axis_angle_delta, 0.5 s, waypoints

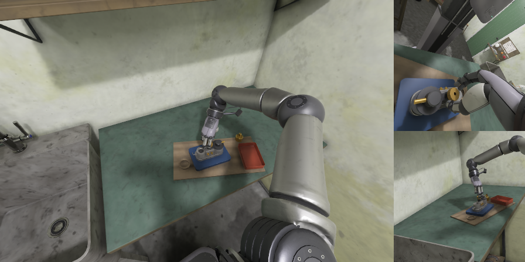R 451 -297 110, 1 -1 -100, -53 85 -1, 34, tips 12 16 104, 20 62 106, 5 63 105, -8 34 54. Base. Head -30 48. Camera 120 -42 645, 58 -33 -74, -50 -87 0

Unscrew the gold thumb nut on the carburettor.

position: -0.1 -0.2 0.0; rotation: 0.01 0.00 -1.00 71.5; gripper: 3.4; thumb: 0.0 0.0 0.0; index: 0.0 0.1 0.0; middle: 0.0 0.0 0.0; ring: 0.0 0.0 0.1
base: 0.0 0.0 0.0
head: 0.2 0.0
